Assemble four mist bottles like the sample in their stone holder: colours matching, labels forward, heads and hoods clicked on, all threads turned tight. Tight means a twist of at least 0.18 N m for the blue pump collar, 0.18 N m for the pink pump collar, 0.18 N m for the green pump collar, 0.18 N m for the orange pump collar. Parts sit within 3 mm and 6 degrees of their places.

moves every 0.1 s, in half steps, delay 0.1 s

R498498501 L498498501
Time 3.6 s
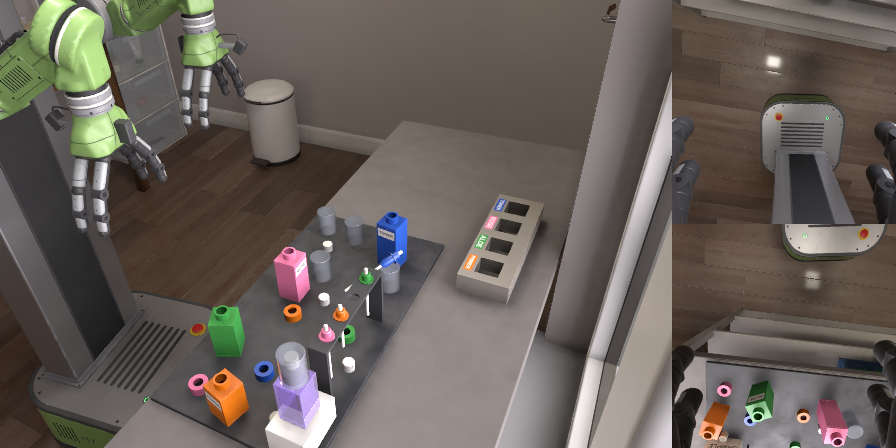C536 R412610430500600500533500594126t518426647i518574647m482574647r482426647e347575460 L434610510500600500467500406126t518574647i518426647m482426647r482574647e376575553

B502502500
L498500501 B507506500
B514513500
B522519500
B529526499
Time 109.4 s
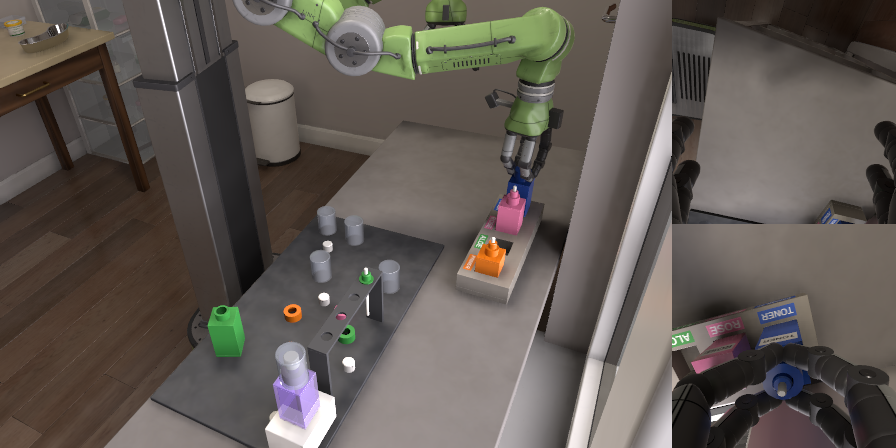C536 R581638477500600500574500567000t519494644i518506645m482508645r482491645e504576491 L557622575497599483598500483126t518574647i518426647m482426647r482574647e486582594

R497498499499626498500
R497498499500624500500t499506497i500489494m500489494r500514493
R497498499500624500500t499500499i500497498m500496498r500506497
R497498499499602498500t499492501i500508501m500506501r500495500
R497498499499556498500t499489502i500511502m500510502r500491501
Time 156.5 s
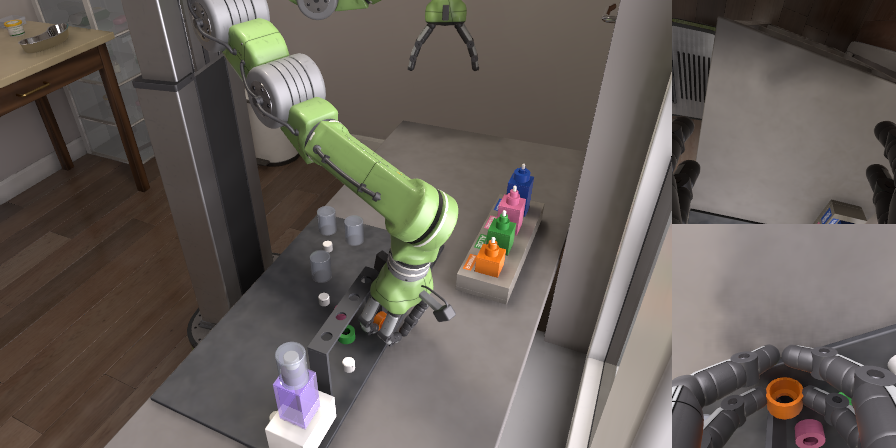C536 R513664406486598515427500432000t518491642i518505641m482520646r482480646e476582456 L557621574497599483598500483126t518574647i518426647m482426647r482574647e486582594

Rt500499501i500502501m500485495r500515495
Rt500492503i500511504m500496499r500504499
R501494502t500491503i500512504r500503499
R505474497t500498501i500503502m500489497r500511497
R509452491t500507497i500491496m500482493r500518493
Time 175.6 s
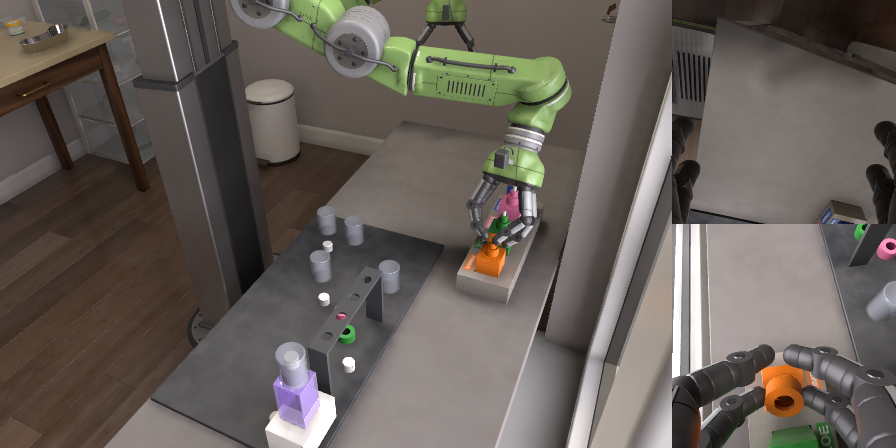C536 R557642434467583454419500558011t518484645i518511644m482520646r482479647e505574484 L557621574497599483598500483126t518574647i518426647m482426647r482574647e486582594

Rt500509496i500487494m500479492r500521492
Rt500511495i500484493m500478491r500523490
Ri500489495m500478491
Rt500503499i500496498r500522491
Rt500496502i500505503m500487496r500513496
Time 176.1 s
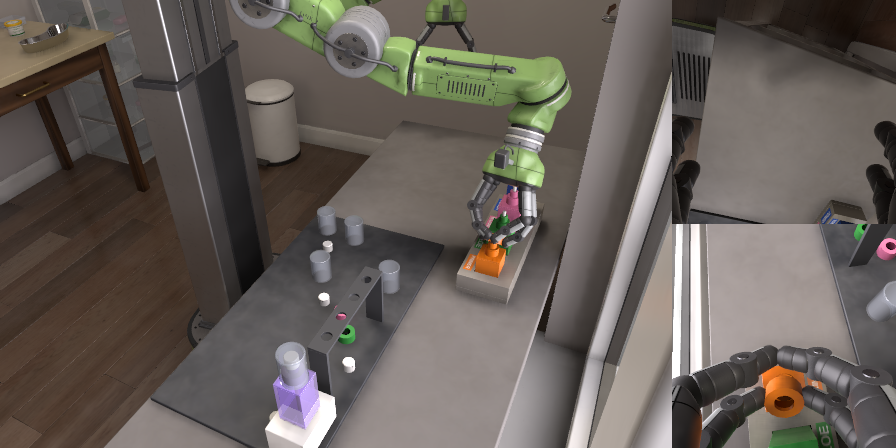C536 R557642434467583454419500558000t518490642i518503640m482519646r482480646e505574484 L557621574497599483598500483126t518574647i518426647m482426647r482574647e486582594

Rt500490504i500514505m500497499r500503499
hold
Rt500499500i500502500m500488496r500512496
Rt500510496i500488495m500479492r500521492
Rt500512495i500484493m500477491r500523491
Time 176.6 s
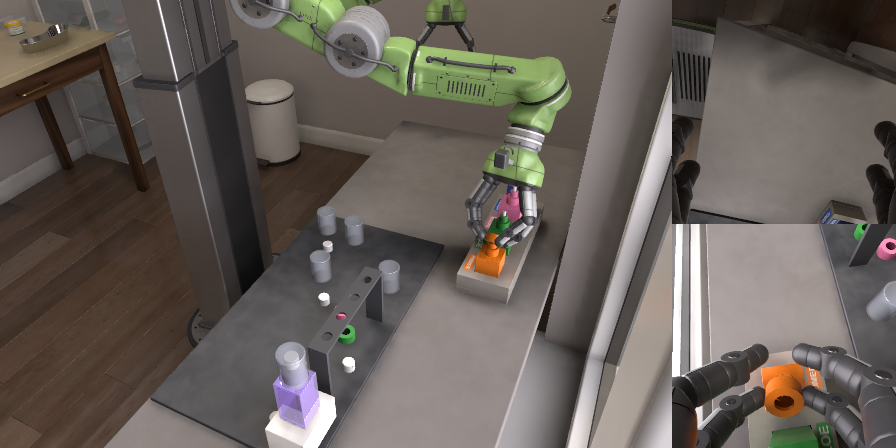C536 R557642434467583454419500558013t518483645i518512644m482520646r482479646e505574484 L557621574497599483598500483126t518574647i518426647m482426647r482574647e486582594

Rt500507497i500489495m500478491
Ri500496498
Rt500496502i500505503m500487496r500513496
Rt500490504i500514506m500497499r500503499
Ri500513505
Rt500499500i500502500m500489496r500512496
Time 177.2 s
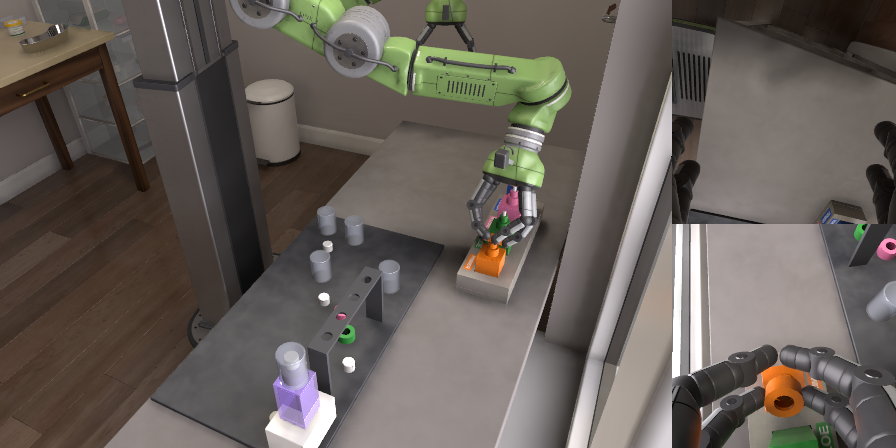C536 R557642434467583454419500558005t518486644i518508643m482520646r482479646e505574484 L557621574497599483598500483126t518574647i518426647m482426647r482574647e486582594

Rt500509496i500487494m500480492r500521492
Rt500511495i500484493m500478491r500523491
Rt500507497i500489495m500478491
Ri500496498
Rt500496502i500505503m500487496r500513496
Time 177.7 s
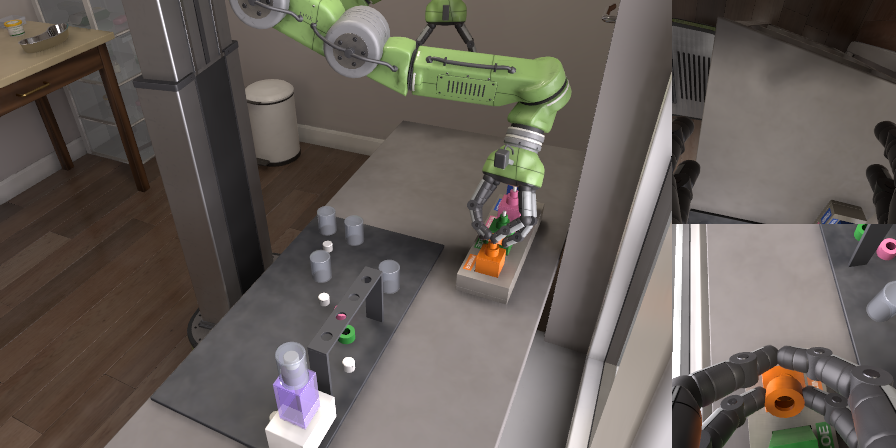C536 R557642434467583454419500558000t518490642i518503640m482520646r482480646e505574484 L557621574497599483598500483126t518574647i518426647m482426647r482574647e486582594

Rt500490504i500514505m500497499r500503499
Ri500513505
Rt500499500i500502500m500488496r500512496
Rt500510496i500488495m500479492r500520492
Rt500512495i500484493m500477491r500523491
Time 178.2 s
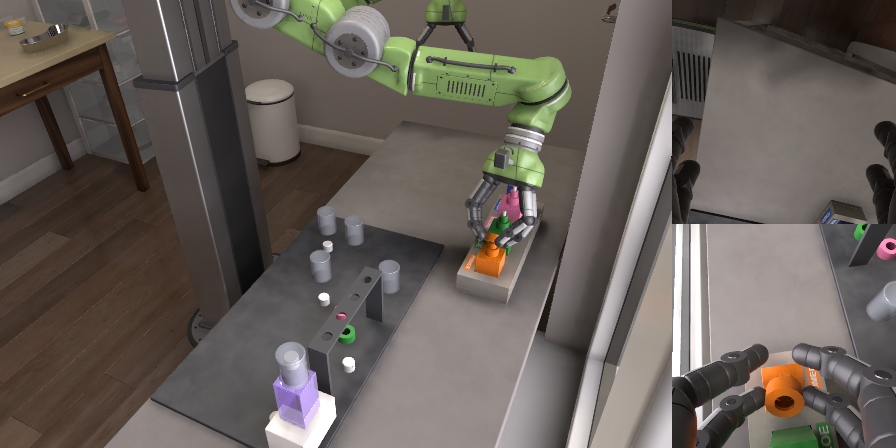C536 R557642434467583454419500558013t518483645i518512644m482520646r482480646e505574484 L557621574497599483598500483126t518574647i518426647m482426647r482574647e486582594

Rt500507497i500489495r500522491
Rt500502499i500496498
Rt500496502i500505503m500487496r500513496
Rt500490504i500514505m500497499r500503499
Ri500513505
Rt500499500i500502500m500488496r500512496
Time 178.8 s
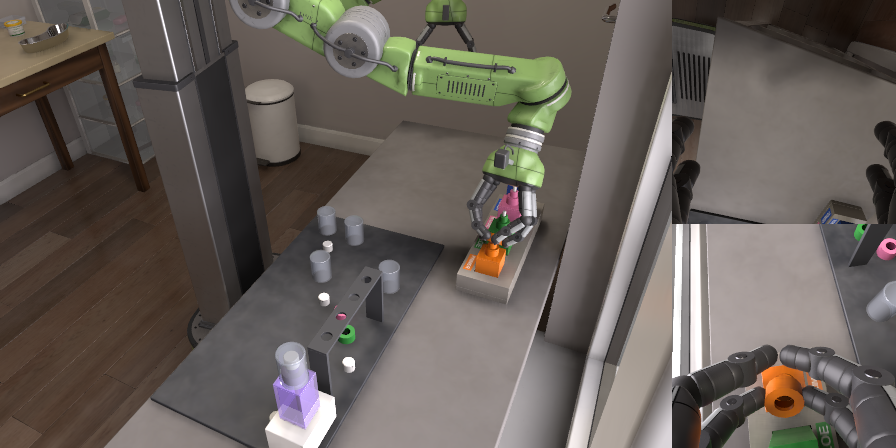C536 R557642434467583454419500558005t518486644i518508642m482520646r482479646e505574484 L557621574497599483598500483126t518574647i518426647m482426647r482574647e486582594

Rt500509496i500488494m500480492r500521492
Rt500511495i500484493m500477491r500523491
Rt500507497i500489495m500478491
Ri500496499
Rt500496502i500505503m500487496r500513496
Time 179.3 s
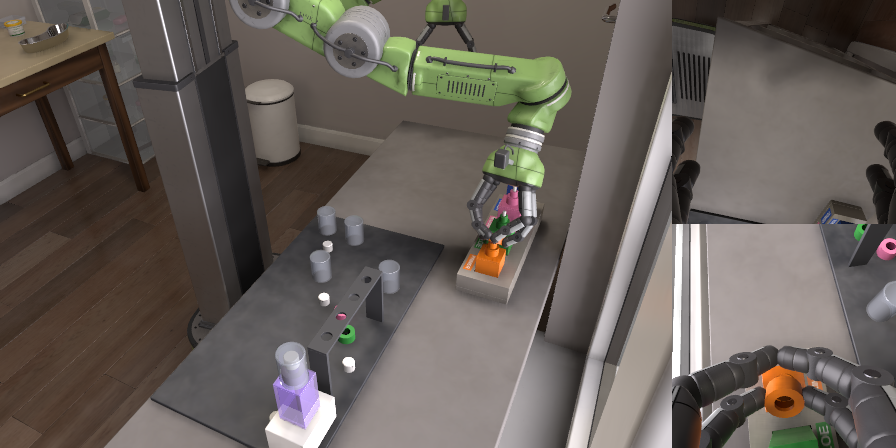C536 R557642434467583454419500558000t518490642i518503639m482519646r482480646e505574484 L557621574497599483598500483126t518574647i518426647m482426647r482574647e486582594

Rt500490504i500514506m500497499r500503499
hold
Rt500499500i500502500m500488496r500512496
Rt500509496i500488494m500479492r500521492
Rt500512496i500484493m500477491r500523491
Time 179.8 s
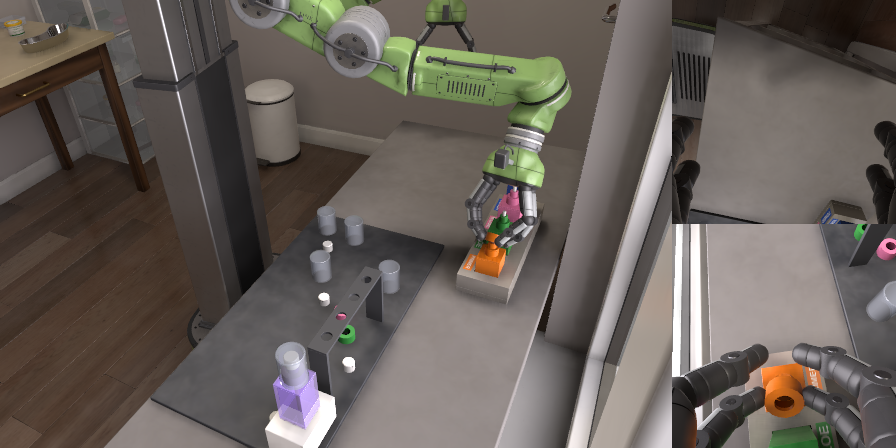C536 R557642434467583454419500558013t518483644i518512644m482520646r482480646e505574484 L557621574497599483598500483126t518574647i518426647m482426647r482574647e486582594

Rt500508497i500489495m500478491
Rt500503499i500496498
Rt500496502i500505503m500487496r500513496
Rt500489504i500514506m500497500r500503500
Rm500497499
Rt500499500i500502500m500488496r500512496
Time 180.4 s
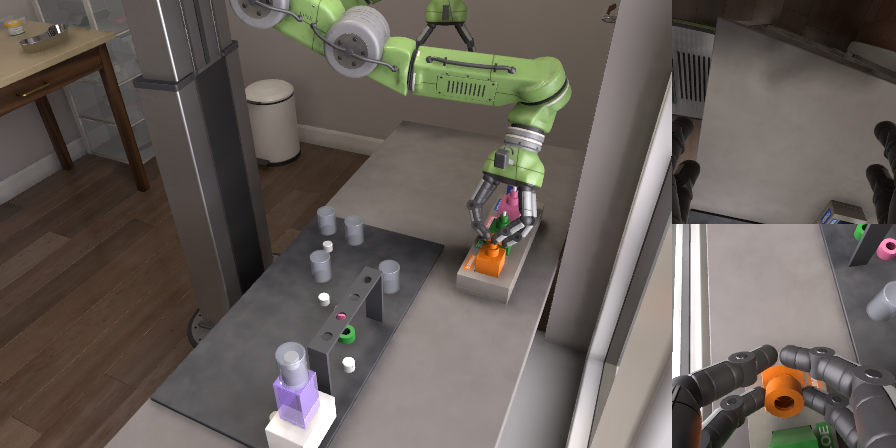C536 R557642434467583454419500558005t518486644i518508642m482520646r482479646e505574484 L557621574497599483598500483126t518574647i518426647m482426647r482574647e486582594

Rt500510496i500487494m500479492r500521492
Rt500512496i500484493m500478491r500523491
R496496500505500497500i500489495m500478491r500522491
R493496499513500491500t500503499i500496498
R493496499520500485500t500495502i500506503m500488496r500512496
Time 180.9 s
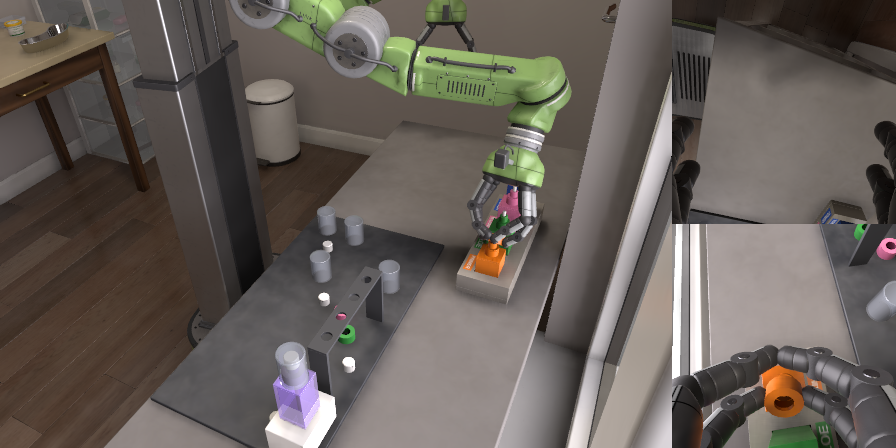C536 R557642434468584455419500558000t518490642i518503640m482519646r482480646e504575484 L557621575497599483598500483126t518574647i518426647m482426647r482574647e486582594

R494494496524500481500t500490503i500514505m500497499r500503499
R495490494527500479500i500513505
R492490493533500476500t500500499i500501500m500488496r500513496
R491490491536500475500t500510496i500487494m500479492r500522492
R490490489540500473500t500511496i500484493m500477491r500523491
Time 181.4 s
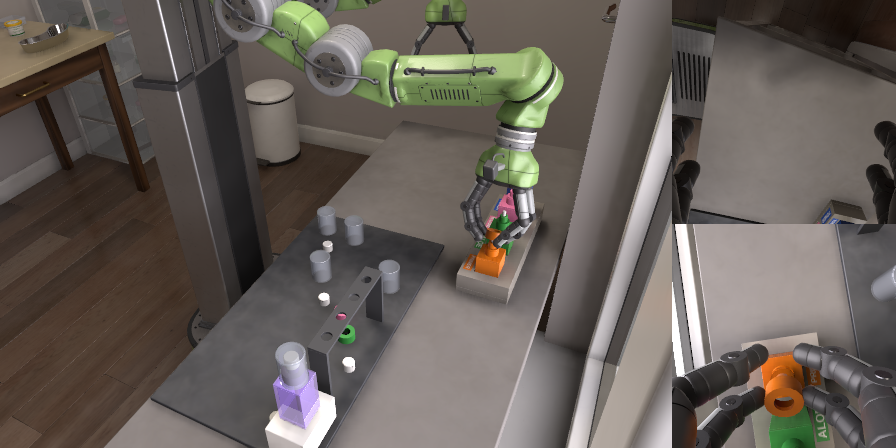C536 R556641434483595476419500558016t518482645i518514644m482520646r482479646e496581479 L557621574497599483598500483126t518574647i518426647m482426647r482574647e486582594

R489492488538500474500i500490496m500478491
R489498488536500475500t500502499
R490500489529502478500t500495502i500506503m500488496r500512496
R492500493520502485500t500490504i500514505m500497499r500503499
R496496497510500493500
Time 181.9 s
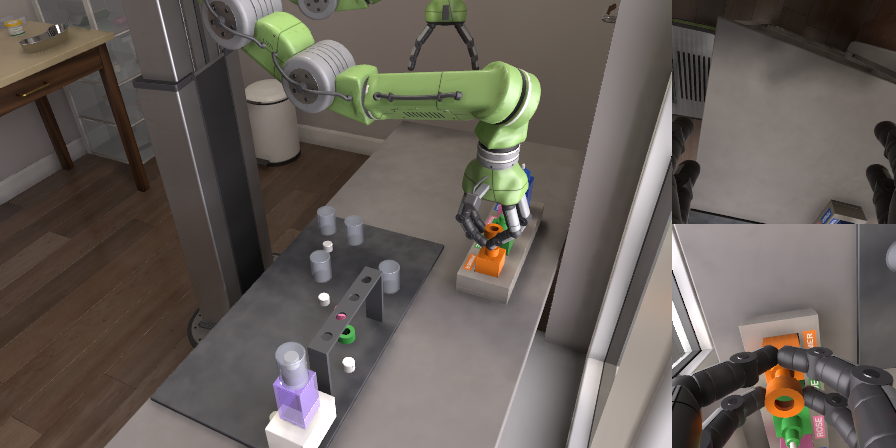C536 R555640432505600507419500558000t518489642i518504640m482520646r482480646e488583470 L557621574497599483598500483126t518574647i518426647m482426647r482574647e486582594

Rt500501500i500501500m500487496r500512496
R498498501501500497500t500510496i500487494m500479492r500521492
Rt500511495i500484493m500477491r500523491
R498498501500500500500i500489496m500478491
Rt500502499i500496499r500522491
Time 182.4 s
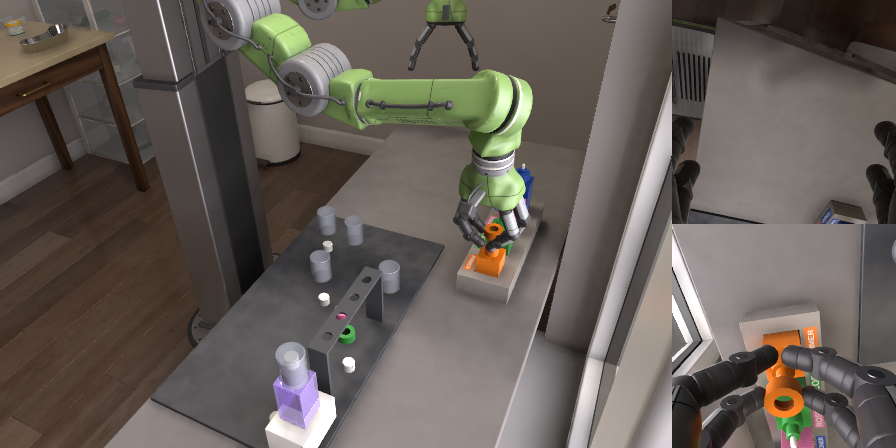C536 R555640431509599512419500558000t518490642i518504640m482519646r482480646e487583469 L557621574497599483598500483126t518574647i518426647m482426647r482574647e486582594

Rt500495502i500506503m500488496r500512496
Rt500490504i500514505m500497499r500503499
Ri500512505m500496499r500504499
Rt500501500i500499500m500487496r500514496
Rt500511496i500486494m500478492r500522492
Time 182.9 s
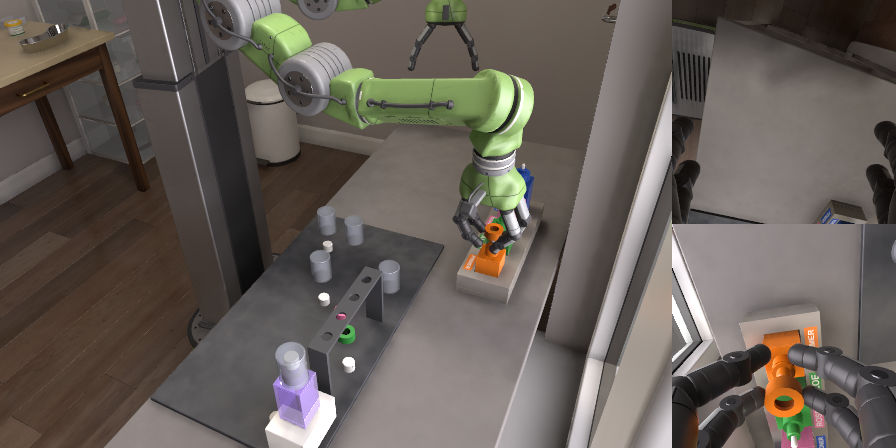C536 R555640431508599512419500558015t518482645i518513644m482520646r482479646e487583469 L557621574497599483598500483126t518574647i518426647m482426647r482574647e486582594

Rt500511495i500485493m500477491r500523491
Rt500506497i500491495m500478491r500522491
Rt500501499i500498499m500480492r500520492
Rt500494503i500508504m500490497r500510497
Rt500490504i500514506m500497499r500503499
Rt500492503i500511504m500495499r500505499
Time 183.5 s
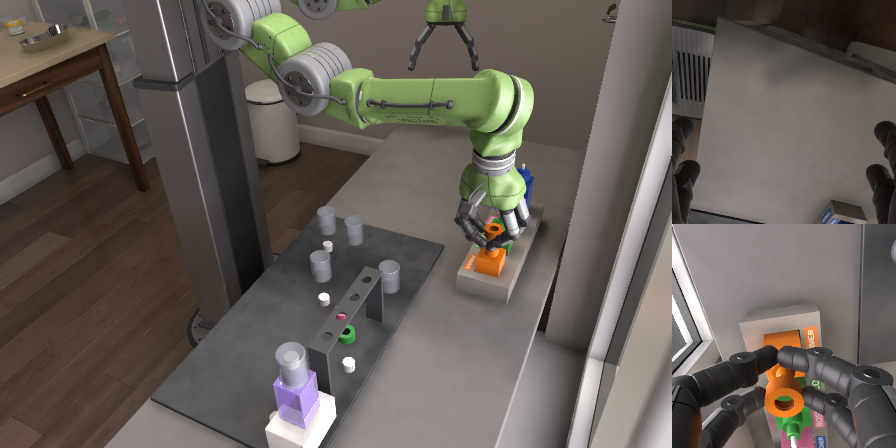C536 R555640431508599512419500558000t518489643i518504641m482520646r482480646e487583469 L557621574497599483598500483126t518574647i518426647m482426647r482574647e486582594

Rt500502499i500498499m500486495r500514495
Rt500511496i500485493m500477491r500523491
Rt500511496
Rt500506497i500491496
Rt500501499i500498499m500480492r500520492
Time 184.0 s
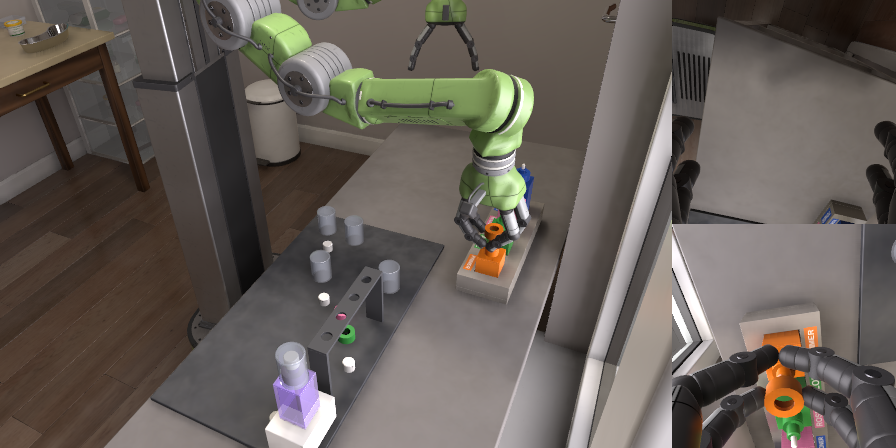C536 R555640431508599512419500558000t518490642i518503640m482519646r482480646e487583469 L557621574497599483598500483126t518574647i518426647m482426647r482574647e486582594

Rt500494502i500508503m500490497r500510497
Rt500490503i500514505m500497499r500503499
Rt500492503i500511505m500495499r500505499
Rt500502499i500498499m500486495r500515495
Rt500511496i500485493m500477491r500523491
hold
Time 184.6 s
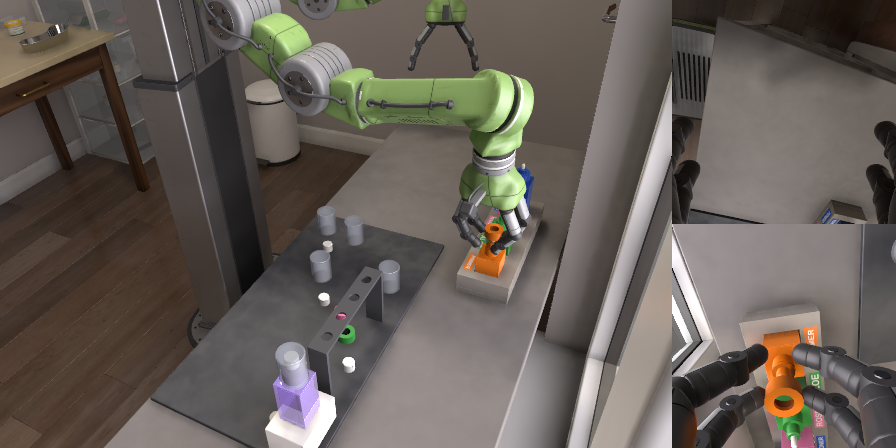C536 R555640431508599512419500558014t518482645i518513644m482520646r482479646e487583469 L557621574497599483598500483126t518574647i518426647m482426647r482574647e486582594

Ri500491496m500478491
Rt500501500i500499500m500480492r500520492
Rt500494502i500508504m500490497r500510497
Rt500490504i500514506m500497499r500503499
R499506503498500501500t500492503i500512505m500496499r500504499
R499516503497500504500t500502499i500498499m500487495r500514495
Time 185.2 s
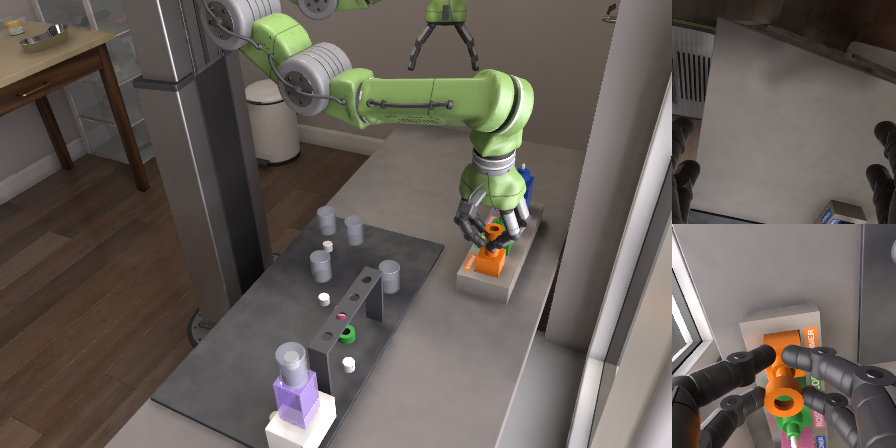C536 R555640431508599512419500558008t518485644i518509643m482520646r482479646e487583469 L557621574497599483598500483126t518574647i518426647m482426647r482574647e486582594

R499520503497500504500t500511495i500485493m500478491r500522491
R499518503m500478491r500523491
R499514503t500506498r500522491
R496512502t500502500i500497499m500479492r500521492
R496510502t500495502i500507503m500489496r500511496
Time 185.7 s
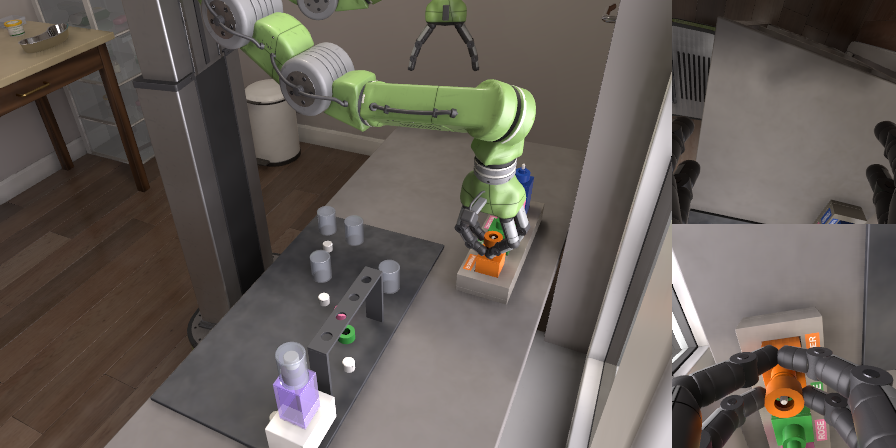C536 R555645432506599510419499558000t518490642i518503640m482519646r482480646e488583469 L557621574497599483598500483126t518574647i518426647m482426647r482574647e486582594

R498508501t500490503i500514505m500497499r500503499
R498506501t500491503i500512504m500496499r500504499
R498506501t500501500i500499500m500486496r500513496
Rt500511496i500486493m500478491r500522491
Ri500485493m500477491r500522491
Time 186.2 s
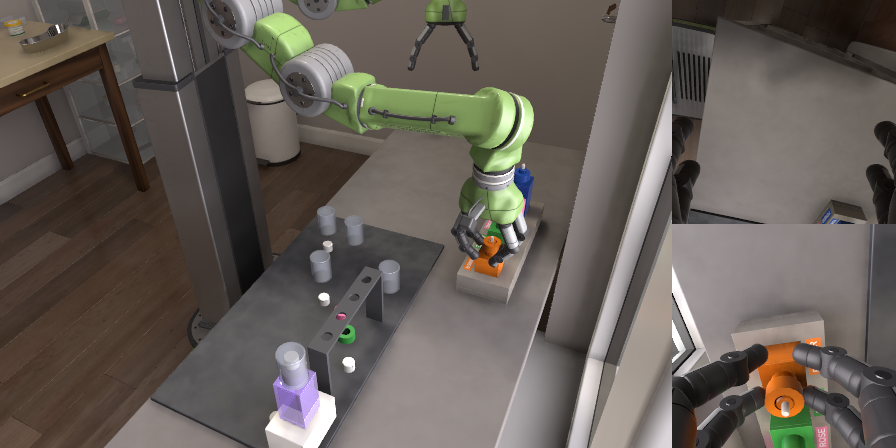C536 R555647432506599510419499558015t518482645i518514644m482520646r482479646e487584469 L557621574497599483598500483126t518574647i518426647m482426647r482574647e486582594

Ri500491495m500478491
Rt500501500i500497500m500479492r500521492
Rt500495502i500507504m500489497r500511497
Rt500490504i500514506m500497500r500503500
Rt500492503i500511504m500495499r500505499
Rt500501499i500498499m500485495r500514495
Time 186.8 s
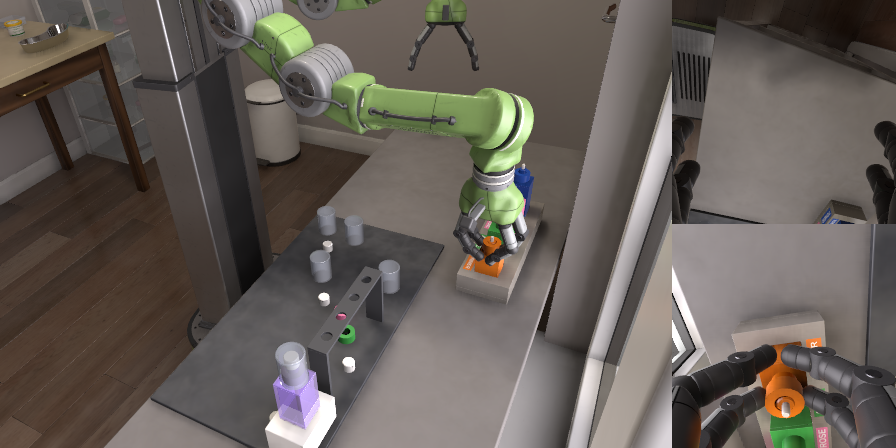C536 R555647431506599510419499558007t518486644i518509643m482520646r482480646e487584469 L557621574497599483598500483126t518574647i518426647m482426647r482574647e486582594

Rt500511495i500485493m500477490r500523491
Rt500509496i500487494m500479492r500521492
Rt500499500i500501500m500489496r500511496
R498500501500498500500t500488504i500517506m500501500r500499500
Rt500485505i500522507m500506501r500494501
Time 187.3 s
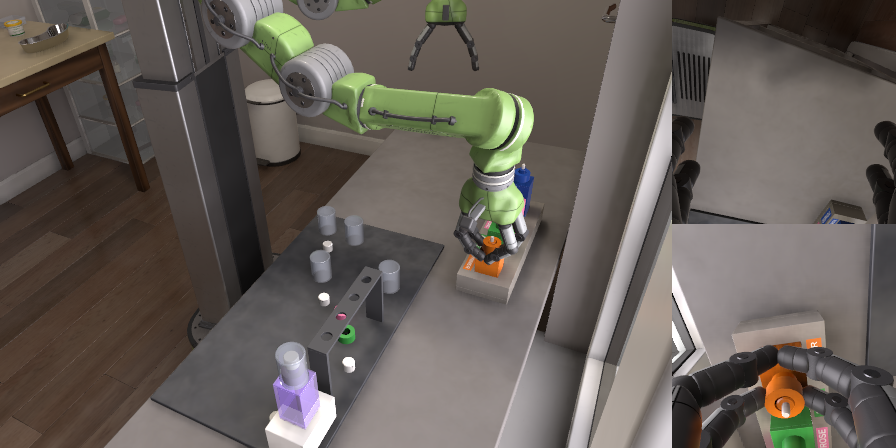C536 R555647431506599510419499558000t518489642i518504640m482520646r482480646e487584469 L557621574497599483598500483126t518574647i518426647m482426647r482574647e486582594

Rt500489503i500517504m500506501r500494501
Rm500505500r500495500
R497496504498480501500m500502500r500498500
R497494511494438501500
R501494515489404501500t500505500i500496500m500495500r500504500
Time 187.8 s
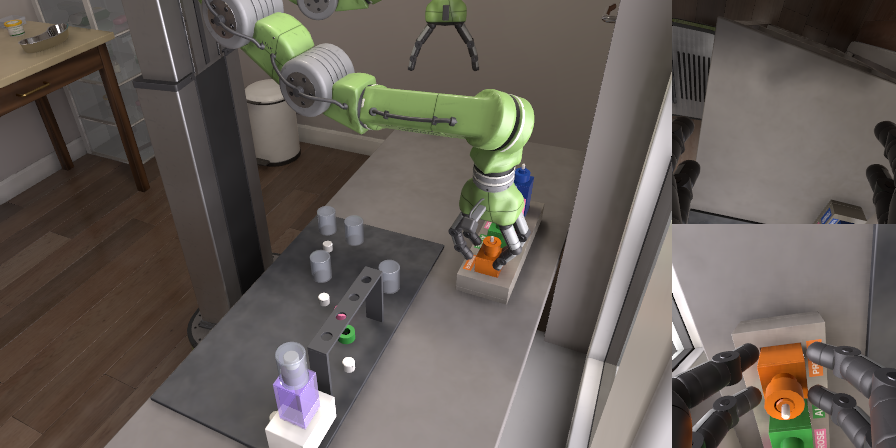C536 R555647432505599510416499554034t518475647i518525646m482526647r482474646e488584469 L557621574497599483598500483126t518574647i518426647m482426647r482574647e486582594

R506494515487390502500r500505500
R509492513488388499500t500505500i500496500m500495500r500501500
R513492511490386498500t500501500i500499500m500498500r500502500
R509494509492386497500t500505499i500493498m500493498r500508498
R505496506496386497500t500509497i500487496m500487496r500515496
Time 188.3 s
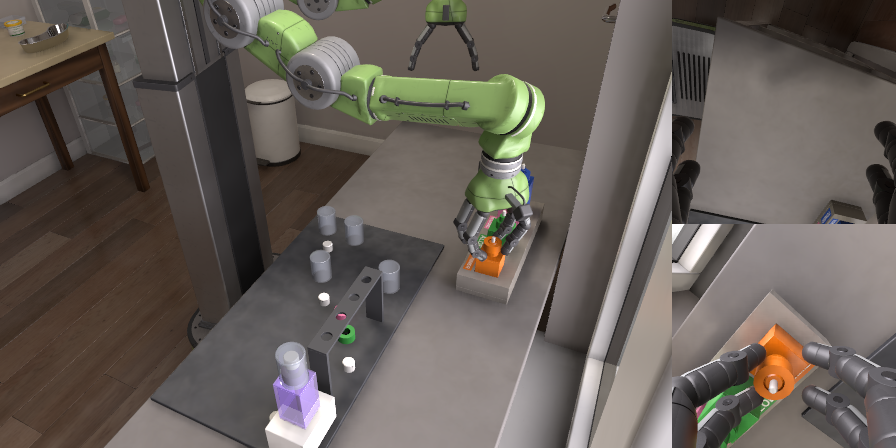C536 R557646434499600502407500464025t518480646i518521646m482521647r482476647e490582473 L557622574497599483598500483126t518574647i518426647m482426647r482574647e486582594

R499498503499406498500t500503500i500497500m500497500r500503500
R498498501500450500500t500502501i500499502m500499502r500502502
R498498501500484500500t500501502i500500503m500500502r500500502
Rt500503501m500497501r500503501
Rt500504500i500495500m500495500r500505500
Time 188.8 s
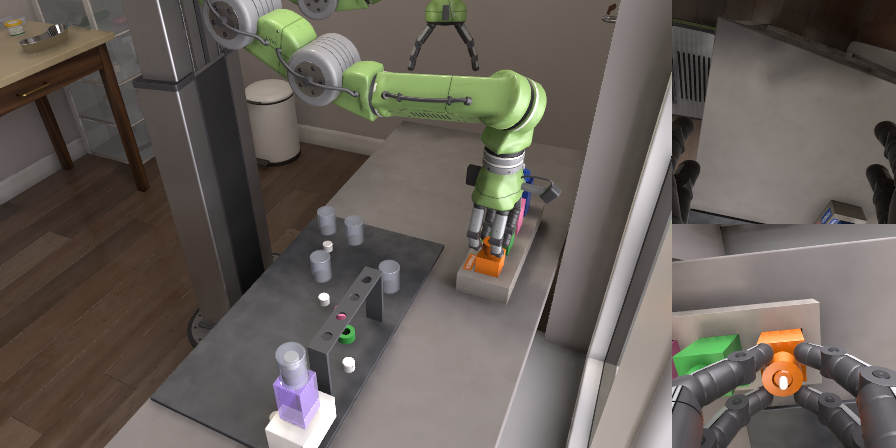C536 R558646435500600500447500415013t518486646i518515646m482515646r482484647e491581473 L557621574497599483598500483126t518574647i518426647m482426647r482574647e486582594

Rt500504500r500505500
Rt500504499i500493498m500494498r500506498
R498498501500506500500t500509496i500487495m500488495r500512495
R498498501500544500500t500512494i500483492m500483492r500516492
R498498501500588500500t500510495i500486493m500486493r500514493
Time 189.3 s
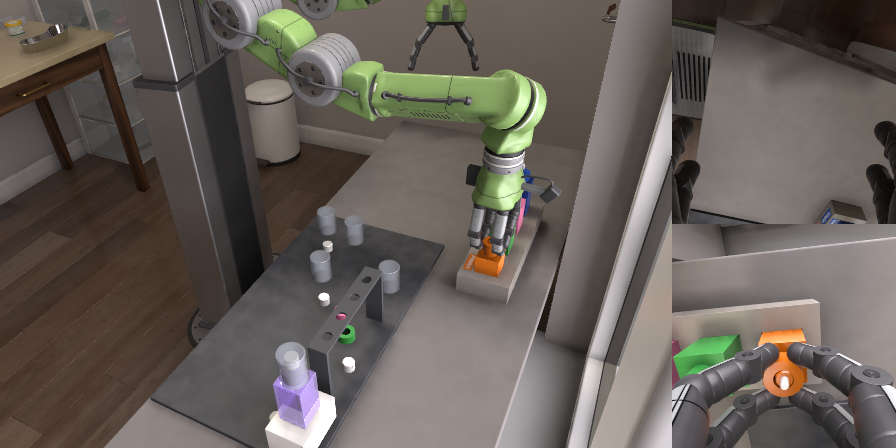C536 R558646435500600500445500416003t518490646i518509646m482510646r482490646e491581473 L557621574497599483598500483126t518574647i518426647m482426647r482574647e486582594

R498498501499612498500r500512494
R498498501499618498500t499509496i500487494m500487494r500513494
R496498502500620500500t499510496i500486494m500486494r500514494
R498498501500620500500i500486493m500486493
R498498501500620500500
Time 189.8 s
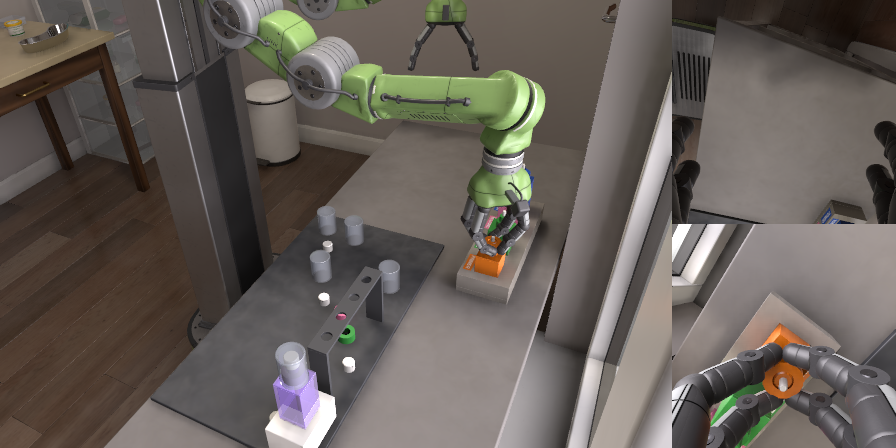C536 R558646435500600500400500493000t519492645i518507645m482508645r482492645e490583474 L557621574497599483598500483126t518574647i518426647m482426647r482574647e486582594

R498498501500620500500t499509496i500487494m500487494r500513494
R498498501500620500500t499507497i500489495m500489495r500511495
R498498501500618500500i500490496m500490496r500510496
R498498501500618500500t499506497i500491496m500491496r500509496
R498498501500620500500i500492497m500492497r500508497
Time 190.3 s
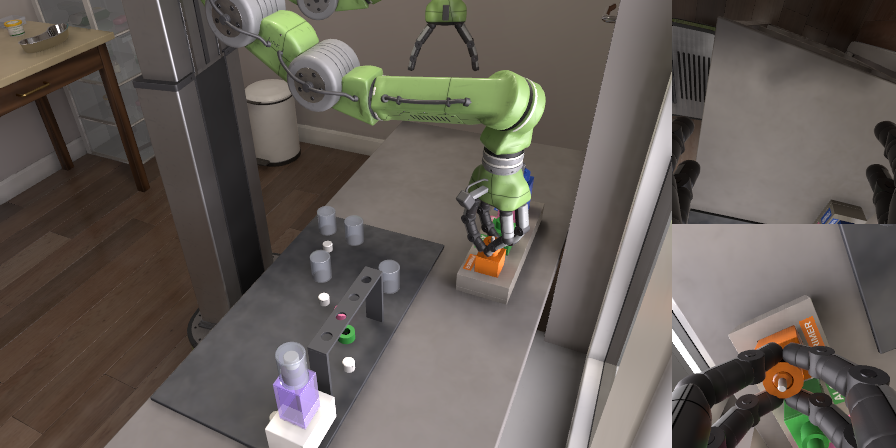C536 R558646435500600500446500584000t519492646i518507645m482508645r482492645e490584474 L557621574497599483598500483126t518574647i518426647m482426647r482574647e486582594

R498498501500620500500t500505498m500492497r500507497
R498498501500620500500i500493497m500493497
R498500501500618500500t499504498r500506497
R498500501500620500500t499505498m500493497
R496498502500620500500i500494497
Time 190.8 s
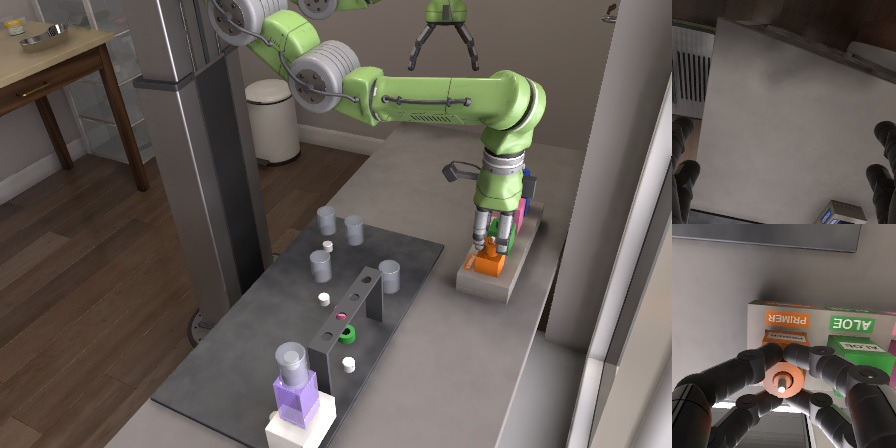C536 R558646435500600500547500588000t519492646i518507646m482508646r482491645e491584474 L557621574497599483598500483126t518574647i518426647m482426647r482574647e486582594

R496498502500620500500
R498498501499618498500i500493497r500507498
R498498501499618498500
R498498501500620500500
R498498501500620500500t500504498i500495498m500494498r500505498
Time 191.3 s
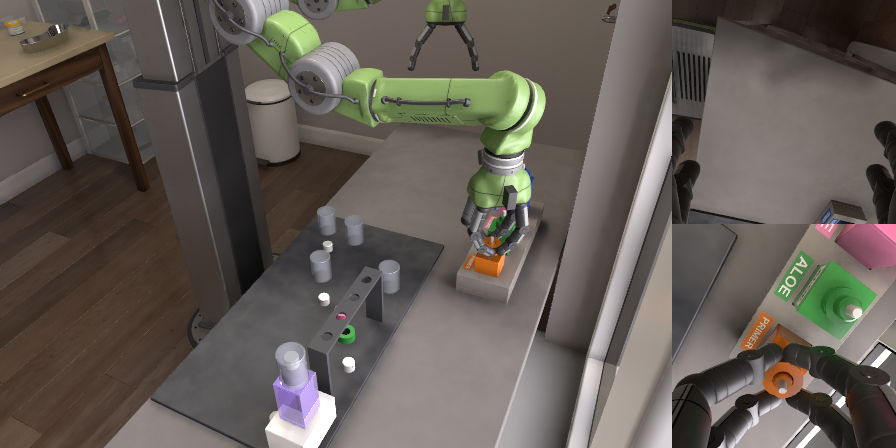C536 R558646435500600500600500502000t519492646i518507645m482508646r482491646e490585474 L557621574497599483598500483126t518574647i518426647m482426647r482574647e486582594

R498498501500620500500t500502499i500498499m500498499r500502499
R498498501499614498500t500499500i500501500m500501500r500499500
R498498501499576498500i500501500m500501500r500499500
R496498502500526500500t500498500i500502500m500501500r500498500
R496498502500460500500t500497500i500502500m500502500r500497500
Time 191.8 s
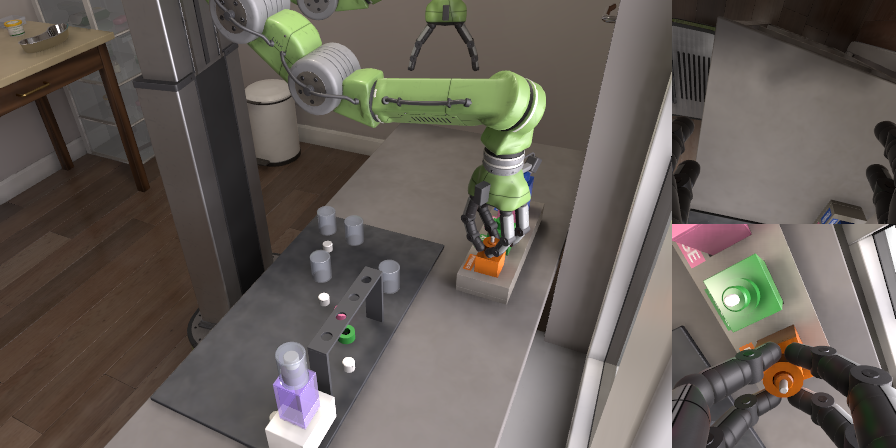C536 R558646435500600500559500419002t519491646i518509646m482510646r482490646e490585474 L557621574497599483598500483126t518574647i518426647m482426647r482574647e486582594

R498498501500410500500t500494500i500506500m500505500r500494500
R498500501500382500500t499492500i500509500m500508500r500492500
R498498501500376500500t499492500i500509500m500509500r500493500
R498498501500374500500t499497500i500504500m500504500r500497500
R498498501500376500500i500501501
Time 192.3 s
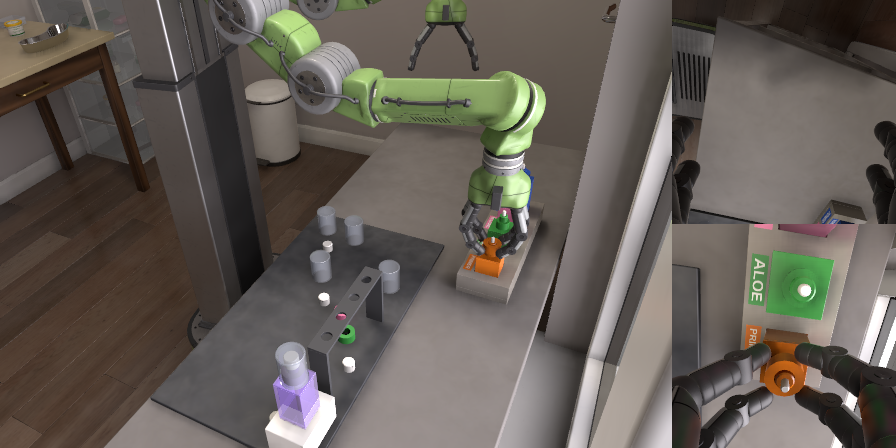C536 R558646435500600500598500479019t519482646i518517646m482517646r482482646e490585474 L557621574497599483598500483126t518574647i518426647m482426647r482574647e486582594

R498498501500376500500
R496498502500374500500t500501501r500501501
R498498501500374500500
R498498501500376500500
R498498501500376500500
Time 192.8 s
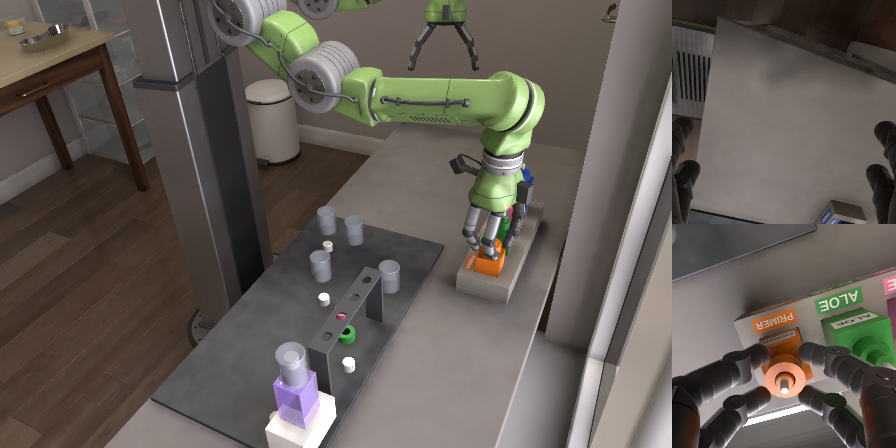C536 R558646435500600500562500579020t518482647i518518647m482518646r482482647e490584474 L557621574497599483598500483126t518574647i518426647m482426647r482574647e486582594

R496498502498374501500e502500499
R498498501498374501500
R498498501500376500500
R498498501500376500500
R498498501500376500500
